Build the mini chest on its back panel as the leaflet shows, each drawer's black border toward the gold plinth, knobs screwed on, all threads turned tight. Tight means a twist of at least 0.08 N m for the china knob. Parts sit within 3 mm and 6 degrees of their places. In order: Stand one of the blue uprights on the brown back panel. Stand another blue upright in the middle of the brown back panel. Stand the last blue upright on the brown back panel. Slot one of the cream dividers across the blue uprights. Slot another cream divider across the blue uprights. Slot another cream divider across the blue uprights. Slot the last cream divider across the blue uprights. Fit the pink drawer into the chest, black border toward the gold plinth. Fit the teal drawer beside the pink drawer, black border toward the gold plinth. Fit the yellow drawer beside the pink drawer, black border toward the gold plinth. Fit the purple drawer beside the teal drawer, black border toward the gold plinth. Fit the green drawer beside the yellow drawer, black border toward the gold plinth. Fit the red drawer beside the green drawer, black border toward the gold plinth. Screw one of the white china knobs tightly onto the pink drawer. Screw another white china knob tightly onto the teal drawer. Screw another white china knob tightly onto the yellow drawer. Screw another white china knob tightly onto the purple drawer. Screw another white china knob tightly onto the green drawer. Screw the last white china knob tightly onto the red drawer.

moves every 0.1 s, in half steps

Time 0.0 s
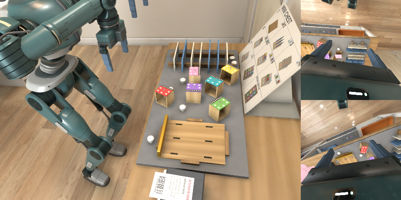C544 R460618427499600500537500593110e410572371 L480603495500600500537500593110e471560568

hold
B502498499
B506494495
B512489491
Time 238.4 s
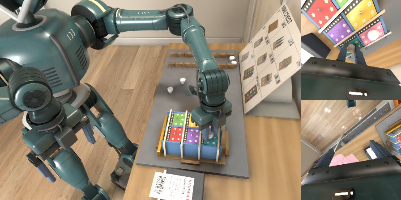C544 R442618327499600500560500580110e376575293 L531657367500600499588500547024e517591439

L500500500500512500500
hold
L500500500500504500500
hold
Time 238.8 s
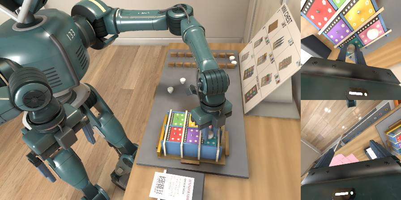C544 R442618327499600500560500580110e376575293 L531657367500600499591500542023e517591439

hold
L500500500500502500510
L500500500500502500508
hold
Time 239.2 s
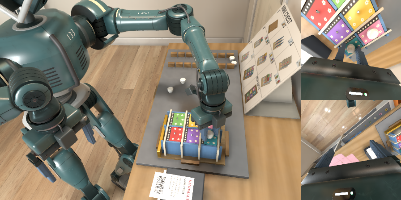C544 R442618327499600500560500580110e376575293 L531657367500600499591500542031e517591439

hold
L500494500
L500482500
L500466502500500500506
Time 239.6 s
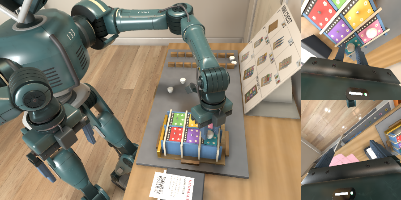C544 R442618327499600500560500580110e376575293 L531655367500600499591500541031e517590440

L498452502500498500500
L495456511500488500500
L493474525500474500500e504476528
L486492548502452502500
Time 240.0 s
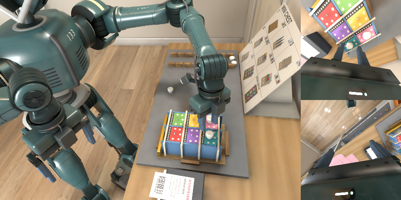C544 R442618327499600500560500580110e376576293 L530647371500600499584500554037e518586443

L477498571500428502500
L471500588500412500500
L468502597500402502500
L466502597500398502500
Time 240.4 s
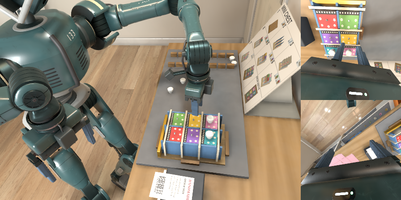C544 R442618327499600500560500580110e376576293 L523647390500600499532501595037e519584461

L466502599500398502500
L466500599500400502500e482496599
L466500599500400502500
L466502599501398504500
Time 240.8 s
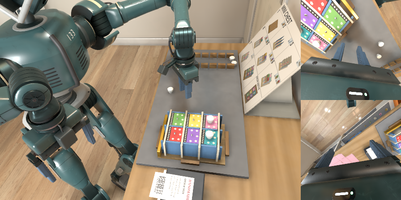C544 R442618327499600501560500580110e376576293 L516647411501600499458501591037e515584483

L466502601502398504500
L468500599502398502500
L468500599500400502500
L468502595500404502500
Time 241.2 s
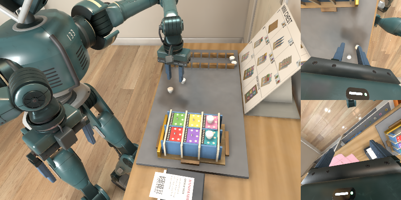C544 R442618327499600501560500580110e376576293 L508647433500600499407500537037e505589505

L471502586502412502500
L478506565502432500500
L487514540500458500500
L495534521500480502500
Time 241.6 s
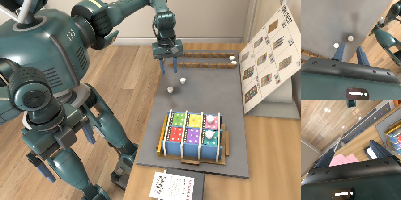C544 R442618327499600500560500580110e376576293 L504649445500600499400500494037e493594519

L499558506
L502572500502498500500
L502576500
L500562500
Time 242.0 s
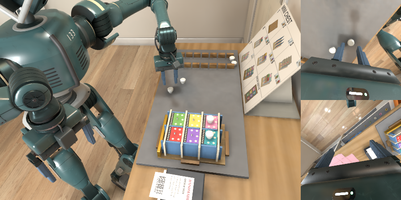C544 R442618327499600500560500580110e376576293 L504665445500600500400500492037e493595518

L498538500
L500516500
hold
hold
L500500500
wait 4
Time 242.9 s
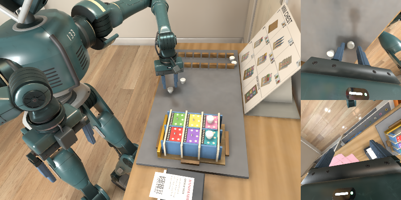C544 R442618327499600500560500580110e376576293 L504668445500600500400500492037e494596517

L500504502
L500510502
L500520502
L500528500
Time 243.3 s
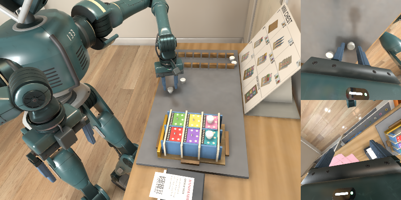C544 R442618327499600500560500580110e376576293 L504671446500600500400500492037e494596517

L500524500
L500514500
hold
hold
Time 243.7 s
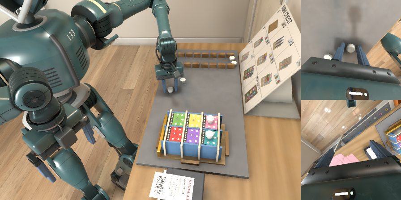C544 R442618327499600500560500580110e376576293 L504674446500600500400500492037e495596516

L500500500500500500479
hold
hold
hold
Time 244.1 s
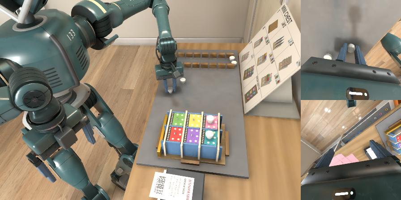C544 R442618327499600500560500580110e376576293 L504674446500600500400500492023e495596516

hold
hold
hold
L500500500500500500490
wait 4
L500490500
L500474500
L500442500
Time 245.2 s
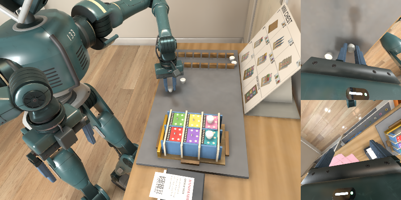C544 R442618327499600500560500580110e376576293 L504671446500600500400500492023e495596517

L500414500
L500400500
L498400500500500500500
L500422498500498500500
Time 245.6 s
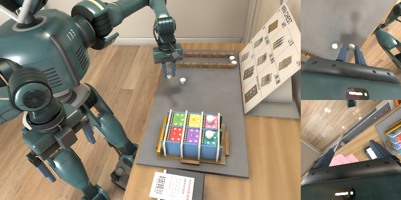C544 R442618327499600500560500580110e376576293 L504651446500600500400500492023e492595519

L501450492500490502500
L507476475500468502500
Re500502500 L513492458500446500500e540478463
L517500441500424500500
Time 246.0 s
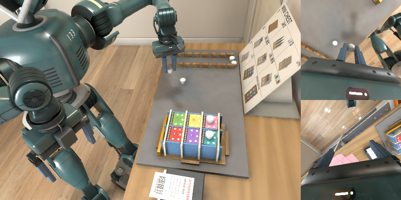C544 R442618327499600500560500580110e376576293 L505644442500600500403500475023e497592515

L521498429500406500500
L520500423500398502500
L522500423500396500500
L522500423498396498500
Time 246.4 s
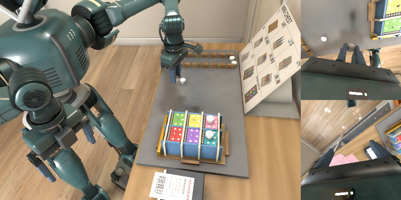C544 R442618327499600500560500580110e376576293 L509644427500600500442500419023e509586499

L520500423498396498500e535476423
L520498423498396500500e529474424
L522498423500396500500e524478422
L522500423500396500500
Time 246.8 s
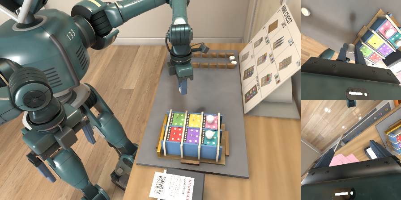C544 R442618327499600500560500580110e376576293 L514644410500600500517500401023e515581481

L520500423498396500500
L521500425498400500500
L519500429500406500500
L515502446500426500500
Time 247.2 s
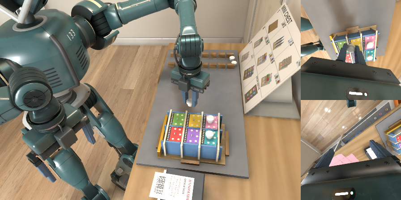C544 R442618327499600500560500580110e376576293 L520644391500600501585501447023e518580464

L511506462498450498500e500492466
L506526481498474498500
L503540494500490500500
L500540500
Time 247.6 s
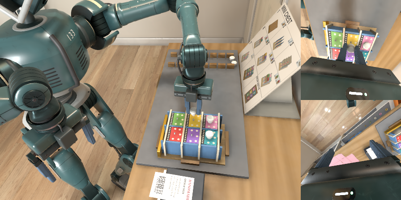C544 R442618327499600500560500580110e376576293 L521650386500600501595500470023e519580459

L500528500
hold
L500504500
hold
hold
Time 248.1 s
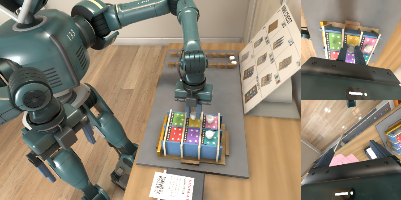C544 R442618327499600500560500580110e376576293 L521653386500600501595500469023e519582458

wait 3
L500502500
L498504500
L498506500
L500506500
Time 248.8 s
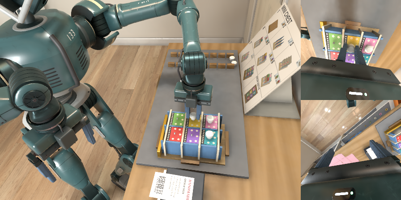C544 R442618327499600500560500580110e376576293 L521654386500600501595500469023e519583458

L500506500
L500508500
L500508500
L500504500500508500500
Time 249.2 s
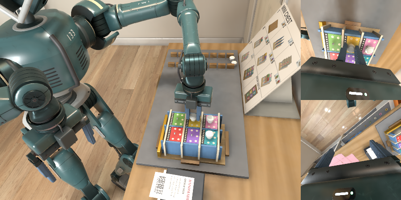C544 R442618327499600500560500580110e376576293 L521656386500600501595500469023e519583458

L500502500500548500500
L500502500500592500500
L500502500500614500500
L500502500500618500500e500502502
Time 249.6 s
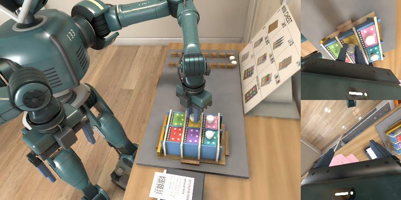C544 R442618327499600500560500580110e376576293 L521656386500600501554501416023e519585458

L500502500500616500500
L500502500500616500500
L500502500500618500500
L500502500500618500500
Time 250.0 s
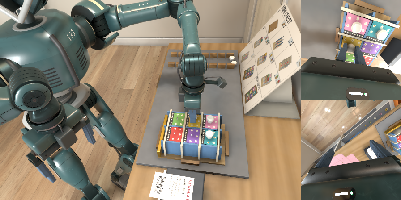C544 R442618327499600500560500580110e376576293 L521656386500600501469501405023e519586459

L500502500500618500500e500500500
L500502500500618500500
L500502500500618500500
L500502500500616500500
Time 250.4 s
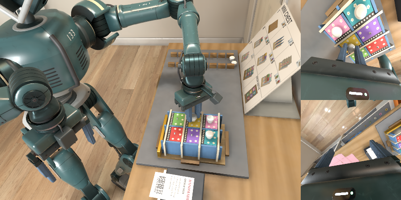C544 R442618327499600500560500580110e376576293 L521656386500600500407500464023e519586459

L500502500502616500500
L500504500502618500500e500498500
L500504500500618500500
L500504500500618500500
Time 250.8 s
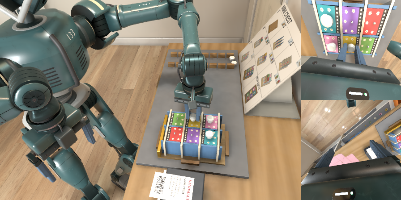C544 R442618327499600500560500580110e376576293 L521656386500600500413500549023e519587459

L500504500502618500500
L500504500502616500500
L500504500500618500500e500498498
L500504500500618500500
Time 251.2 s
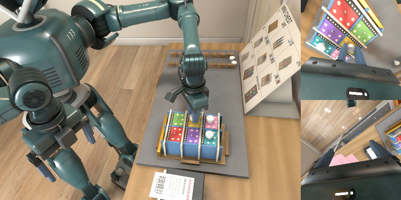C544 R442618327499600500560500580110e376576293 L521656386500600500472500596023e520588459

L500504500500616500500
L500504500500616500500
L500504500500618500500
L500504500500618498500
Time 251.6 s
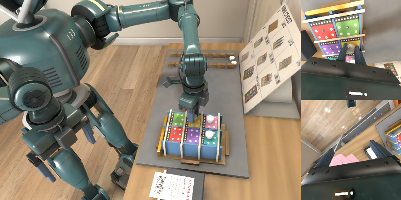C544 R442618327499600500560500580110e376576293 L521656386500600501565500576023e520589459

L500504500500618498500e500500500
L500504500500610500500
L500504500500568500500
L500504500500524500500
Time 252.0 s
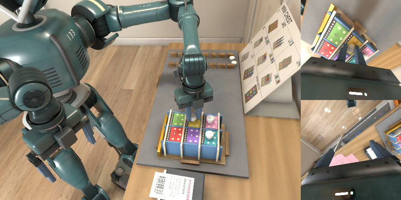C544 R442618327499600500560500580110e376576293 L521656386500600500597500522023e520589459

hold
hold
L500504502500498500510
L500504502500498500508
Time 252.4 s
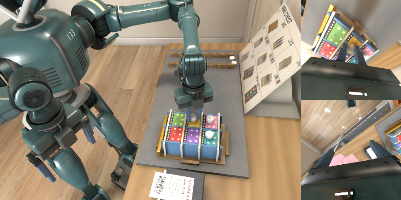C544 R442618327499600500560500580110e376576293 L521656386500600501598500522029e520589459

hold
hold
L500498500500492500500
L500498500500450500500
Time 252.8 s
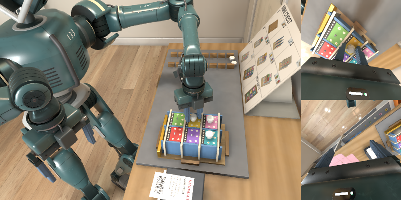C544 R442618327499600500560500580110e376576293 L521656386500600501596500529031e520589459

L500500498500406500500
L500500500500386500500e500496498
L500500500498382500500
L500500500498382500500
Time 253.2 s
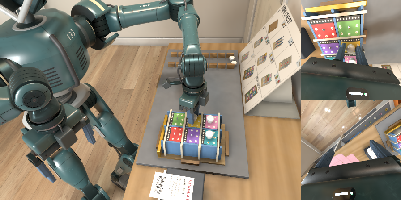C544 R442618327499600500560500580110e376576293 L521656386500600500542500591031e520589459

L500500500500382500500e499494496
L500500500500382500500
L500500500500382500500
L500500500500382500500
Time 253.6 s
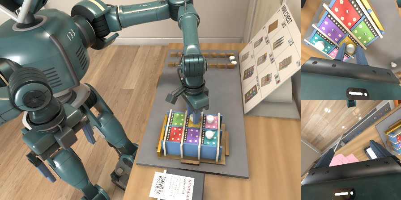C544 R442618327499600500560500580110e376576293 L521656386500600501455499590031e520588459

L500498500500382500500e499494496
L500498500498382500500
L500500500498382500500
L500502500500382500500
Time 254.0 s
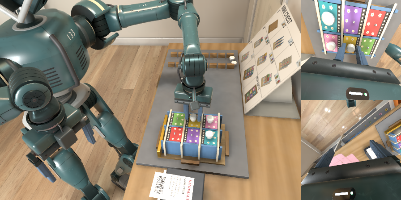C544 R442618327499600500560500580110e376576293 L521656386500600501402500522031e520588459

L500500500500382500500e499492494
L500500500500382500500
L500500500500382500500
L500500500500382500500
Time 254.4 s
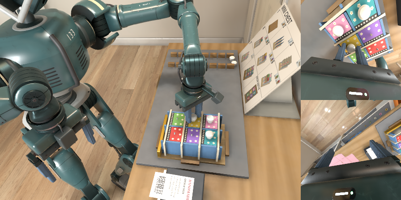C544 R442618327499600500560500580110e376576293 L521656386500600501422500438031e519587459

L500498500500382500500e500494498
L500498500500382500500
L500500500500382500500
L500502500500382500500e498490502
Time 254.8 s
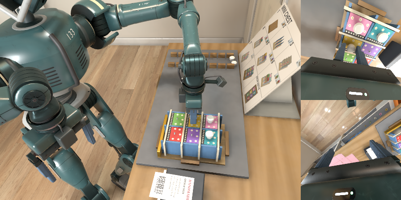C544 R442618327499600500560500580110e376575293 L521656386500600501499501400031e519586459

L500500500500382500500
L500498498500382500500
L500500500500390500485
L500500500500432500500
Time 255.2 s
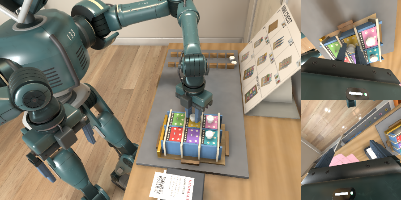C544 R442618327499600500560500580110e376576293 L521656386500600500572500431025e519584458

L500500500500476500500
hold
L500500500500508500500
L500500500500550500500
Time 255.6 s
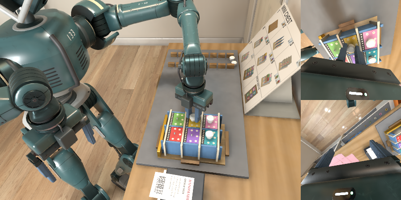C544 R442618327499600500560500580110e376576293 L521656386500600500571500429024e519584458

L500500500500594500490
L500500500500614500500e500500502
L500500500500618500500
L500500500500618500500
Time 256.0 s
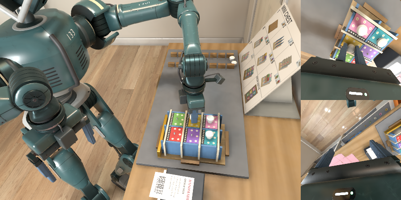C544 R442618327499600500560500580110e376576293 L521656386500600501493501400023e519585458

L500500500500618500500
L500500500500618500500
L500500500500618500500e500500500
L500500500500618500500
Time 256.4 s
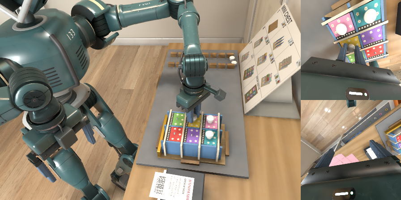C544 R442618327499600500560500580110e376576293 L521656386500600501418500442023e519586459

L500500500500618500500
L500500500500618500500
L500500500500618500500e500502500
L500500500500618500500
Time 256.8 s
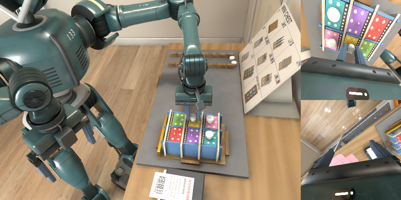C544 R442618327499600500560500580110e376576293 L521656386500600501404500527023e519587459

L500500500500618500500
L500500500500618500500e500502502
L500500500500618500500
L500500500500618500500
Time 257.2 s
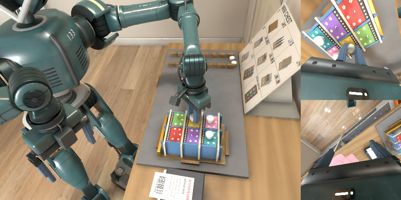C544 R442618327499600500560500580110e376576293 L521656386500600501460499592023e520588459

L500500500500618500500e500500500
L500500500500618500500
L500500500500618500500
L500500500500618500500
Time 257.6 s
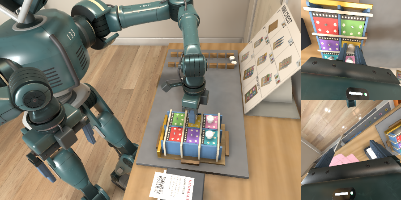C544 R442618327499600500560500580110e376576293 L521656386500600500547500589023e520589459

L500500500500618500500e500500500
L500500500500618498500
L500500500500610498510
L500500500500568500508
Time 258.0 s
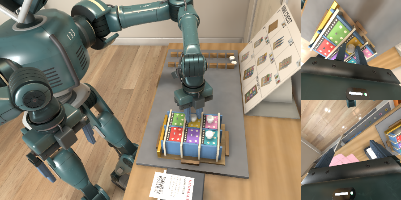C544 R442618327499600500560500580110e376576293 L521656386501600500595500533029e520589459

L500502500500524500500
L500500500500504500500
L500500500500492500500
L500500500500450500500
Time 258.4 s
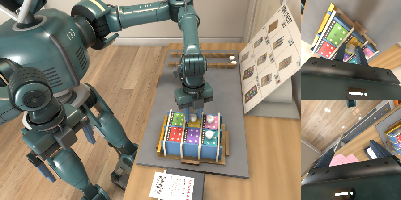C544 R442618327499600500560500580110e376576293 L521656386500600500596500529031e520590459

L500500500500406500500e499492496
L500500500500386500500
L500500500500382500500
L500500500500382500500
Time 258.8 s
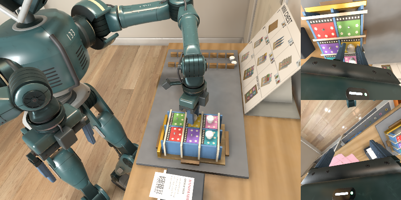C544 R442618327499600500560500580110e376576293 L521656386501600501542499591031e520589459

L500500500500382500500
L500500500498382500500e500496498
L500500500498382500500
L500500500500382500500
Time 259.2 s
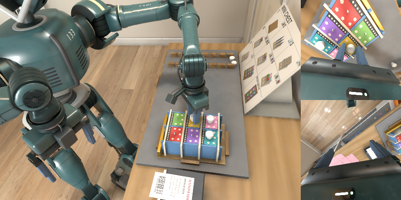C544 R442618327499600500560500580110e376576293 L521656386501600501466500594031e520588459

L500500500500382500500e499496496
L500500500498382500500
L500498500498382500500
L500500500498382500500e500494498
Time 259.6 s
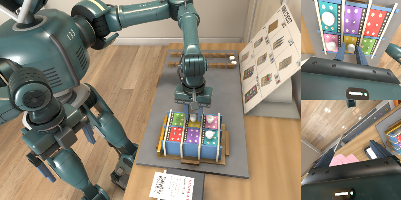C544 R442618327499600500560500580110e376576293 L521656386500600501402500522031e520588459

L500500500500382500500
L498500500500382500500
L500500500500382500500
L500500500498382500500e498490500
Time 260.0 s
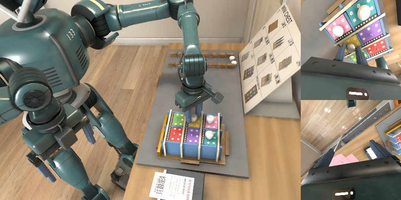C544 R442618327499600500560500580110e376576293 L521656386500600501422500438031e519587459

L500500500498382500500
L500500500500382500500
L500500500500382502500
L500500500500382500500
